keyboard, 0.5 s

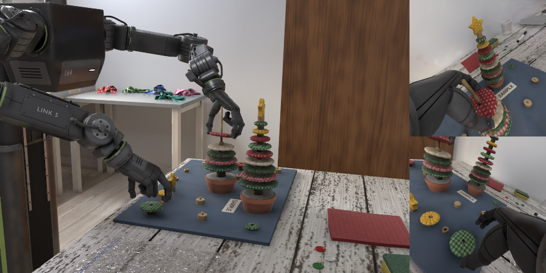R -123 348 933, 4 94 33, 99 0 -13, 66, tips 13 1 105, 20 79 106, 5 79 105, -9 34 56, -18 33 50. L 48 238 1119, -17 95 -25, -88 -4 47, 58, tips 13 -4 104, 20 -74 105, 5 -75 105, -9 -36 47, -18 -35 43. Base. Camera 409, 0 22 98, 100 -1 0

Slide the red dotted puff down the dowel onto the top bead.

R> x1 L> f6 x1 thumb 0 11 0 index 1 -7 0 middle 0 -5 0
